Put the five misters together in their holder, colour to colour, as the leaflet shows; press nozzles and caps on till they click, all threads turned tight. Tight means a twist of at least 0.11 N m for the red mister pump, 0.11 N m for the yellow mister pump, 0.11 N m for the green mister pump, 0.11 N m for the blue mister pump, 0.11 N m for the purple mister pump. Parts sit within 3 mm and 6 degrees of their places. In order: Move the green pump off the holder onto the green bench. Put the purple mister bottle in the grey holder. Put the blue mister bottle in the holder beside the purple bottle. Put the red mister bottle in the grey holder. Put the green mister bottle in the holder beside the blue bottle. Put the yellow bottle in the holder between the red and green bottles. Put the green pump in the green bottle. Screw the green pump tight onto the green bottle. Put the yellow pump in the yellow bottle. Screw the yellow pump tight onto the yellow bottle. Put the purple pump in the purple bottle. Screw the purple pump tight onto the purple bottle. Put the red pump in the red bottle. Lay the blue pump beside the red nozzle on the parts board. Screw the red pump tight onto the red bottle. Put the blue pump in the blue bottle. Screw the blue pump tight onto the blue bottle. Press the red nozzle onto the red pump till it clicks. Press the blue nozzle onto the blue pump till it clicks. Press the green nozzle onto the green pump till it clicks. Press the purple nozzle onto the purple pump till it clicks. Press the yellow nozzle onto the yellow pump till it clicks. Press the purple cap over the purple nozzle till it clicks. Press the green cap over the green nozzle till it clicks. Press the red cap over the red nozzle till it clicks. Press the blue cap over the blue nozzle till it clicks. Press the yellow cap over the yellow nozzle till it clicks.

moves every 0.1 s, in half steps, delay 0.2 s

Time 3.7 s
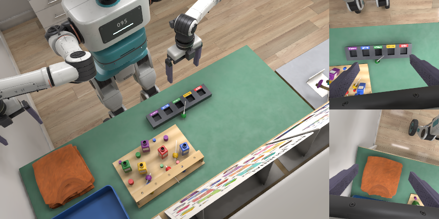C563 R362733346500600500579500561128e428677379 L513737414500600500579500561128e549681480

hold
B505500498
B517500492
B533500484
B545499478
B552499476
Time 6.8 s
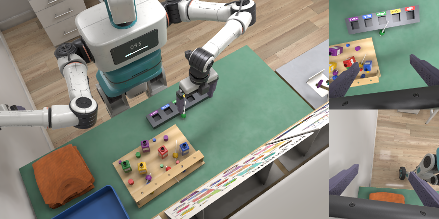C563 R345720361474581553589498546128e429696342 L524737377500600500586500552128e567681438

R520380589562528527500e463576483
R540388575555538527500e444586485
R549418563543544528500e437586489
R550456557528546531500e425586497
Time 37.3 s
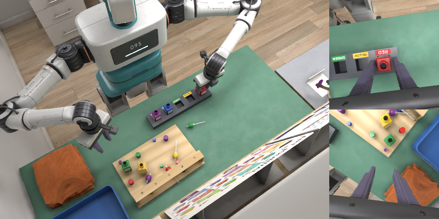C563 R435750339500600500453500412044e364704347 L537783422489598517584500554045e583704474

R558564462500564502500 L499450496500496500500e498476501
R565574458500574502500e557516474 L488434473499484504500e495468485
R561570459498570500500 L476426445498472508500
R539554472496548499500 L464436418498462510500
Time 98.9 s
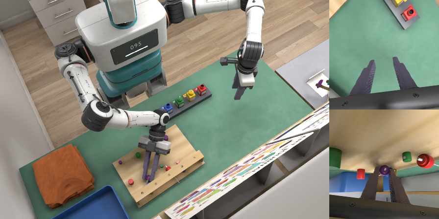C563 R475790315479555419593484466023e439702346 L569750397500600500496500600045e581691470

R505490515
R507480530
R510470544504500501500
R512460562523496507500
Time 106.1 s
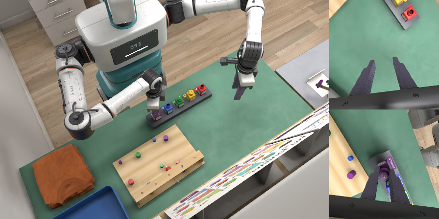C563 R483776388500600500502500600023e425705340 L569750397500600500496500600045e581691470

R500500500500508500500
R500500500500544500500
R500500500500584500500
R500500500500600502500
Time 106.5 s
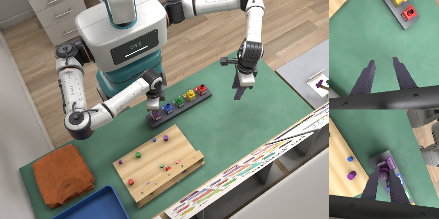C563 R483776388500600500517500598023e424705340 L569750397500600500496500600045e581691470

R500500500500602502500
R500500500500602500500e498490500
R498500500500602500500
R498500500500602500500
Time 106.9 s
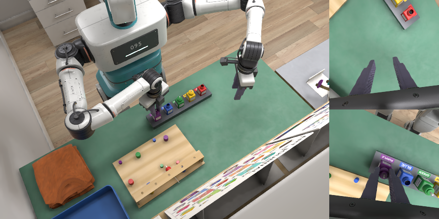C563 R483777388500600500582500558023e425704340 L569750397500600500496500600045e581691470

R498502500500604502500
R500502500500604502500
R500500500500602502500
R498500500500602500500
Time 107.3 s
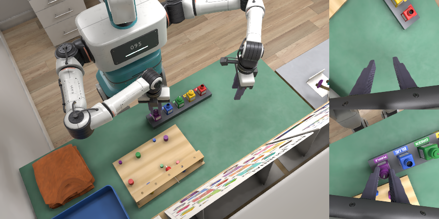C563 R483777388500600500598500482023e425703340 L569750397500600500496500600045e581691470

R498500500500602500500
R500500500500602500500e500492500
R500500500500604502500
R500500500501604502500
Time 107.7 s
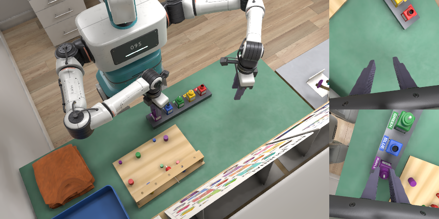C563 R483777388500600500557500418023e425703340 L569750396500600500496500600045e581691470

R498502500502602500500
R498500501500602500500
R500500502500602500500e503490503
R500502502500602502500
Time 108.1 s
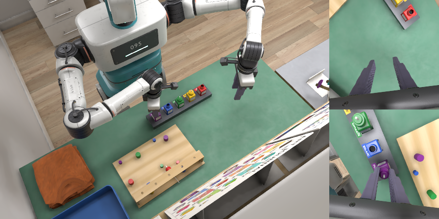C563 R483777388500600500481500402023e425702340 L569750396500600500496500600045e581691470

R500500502501604502500
R500500502502604500500
R500500502500602500500
R500500502500602500500
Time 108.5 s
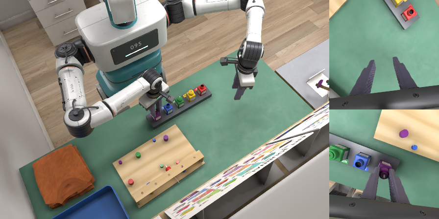C563 R483777388500600500417500445023e425701341 L569750396500600500496500600045e581691470

R500500500502602500500
R500500500502602500500e496492499
R500500502500596500510
R500500502500560500500
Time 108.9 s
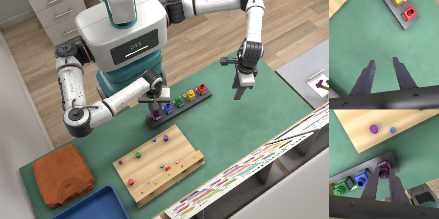C563 R483777388500600500402500520023e425700341 L569750396500600500496500600045e581691470

hold
hold
hold
R500500500500500500500
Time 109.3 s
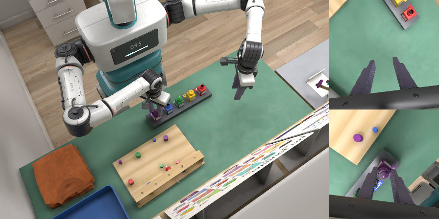C563 R483777388500600500411500545033e425699341 L569750397500600500496500600045e581691470

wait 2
R500500500500458500500
R500500500500414500500
R500500498500400500500
R500500498500400500500
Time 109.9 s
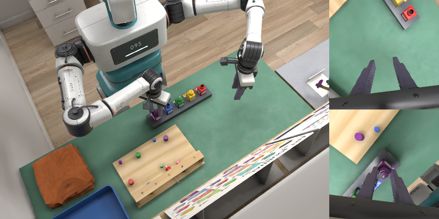C563 R483777388500600500403500524033e425700341 L569750397500600500496500600045e581691470

R500500500500400500500
R500500500500400500500e500500500
R500500500500400500500
R500500500500400498500 L500500500
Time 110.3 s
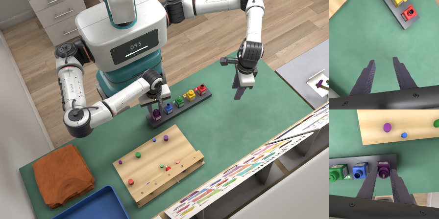C563 R483777388499600500414500449033e425701341 L569750397500600500496500600045e581691470

R500500500500398498500
R500500500500398500500
R500500500500400500500
R500500500500400500500e500500500
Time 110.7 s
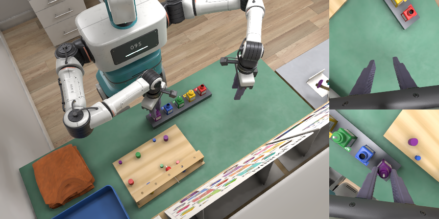C563 R482777388500600500474500403033e425702340 L569750396500600500496500600045e581691470

R500500500500400500500
R500500500500400500500
R500500500500400500500
R500500500500400500500
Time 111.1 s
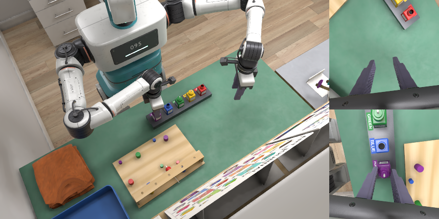C563 R482777388500600500549500413033e425703340 L569750397500600500496500600045e581691470

R500500500500400500500
R500500500500400500500
R500500500500400500500e500500500
R500500500500400500500
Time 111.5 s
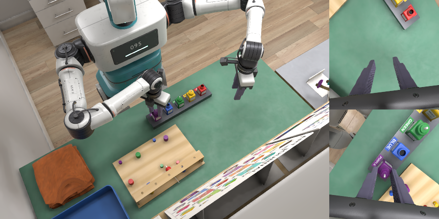C563 R483777388500600500596500472033e425704340 L569750397500600500496500600045e581691470

R500500500500400500500
R500502500500400500500
R500502500500400500500
R500500500500400500500
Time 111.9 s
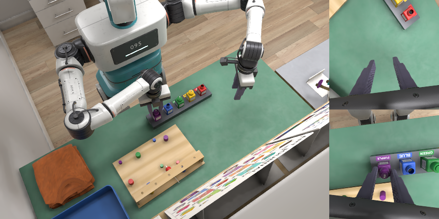C563 R483777388500600500588500547033e425705340 L569750397500600500496500600045e581691470

R500498500500400500500e500496500
R500500500500406500500
R500500500500442500500
R500500500500480500500
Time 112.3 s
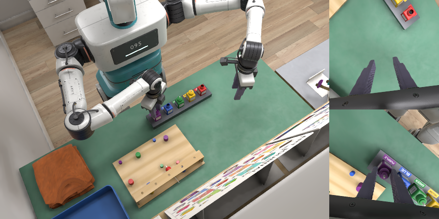C563 R483777388500600500531500595033e424705340 L569750397500600500496500600045e581691470

hold
R500500500500502500467
hold
hold
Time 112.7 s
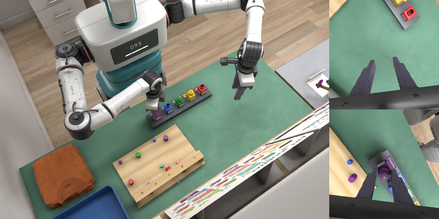C563 R483777388500600500514500599033e424705340 L569750397500600500496500600045e581691470

hold
hold
hold
hold
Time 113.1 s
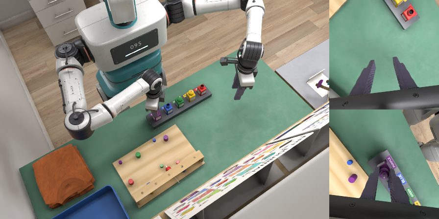C563 R483777388500600500514500599023e424705340 L569750397500600500496500600045e581691470

hold
R500500500500544500500
R500500500500588502500
R500500500500602502500
R500500500500602500500
R500500500500604500500e498494500
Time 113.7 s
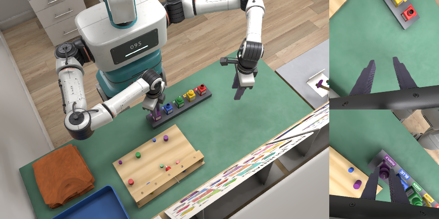C563 R483777388500600500555500584023e425705340 L569750397500600500496500600045e581691470

R500500500500604500500
R500500500500604502500
R498500500500604502500
R498502500500604500500
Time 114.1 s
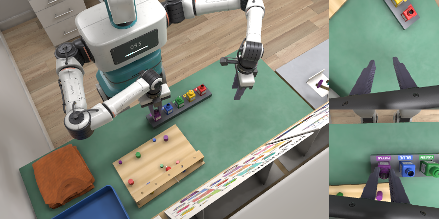C563 R483777388500600500598500519023e425704340 L569750397500600500496500600045e581691470

R498502500500602500500e498494500
R498500500500602502500
R498500500500604502500
R498500500500604502500
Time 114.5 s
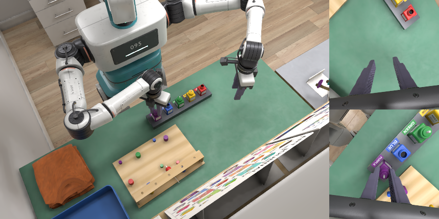C563 R483777388501600500588500452023e424704340 L569750397500600500496500600045e581691470

R498500500500604502500e500490500
R498500500500604502500
R498500501500604502500
R498500501500604502500
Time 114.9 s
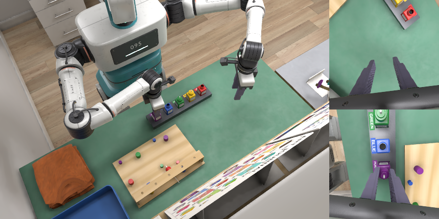C563 R483777388500600500517500401023e425702340 L569751397500600500496500600045e581691470

R498502501502602500500
R500502502502602500500
R500500502501604502500
R500500502501604502500
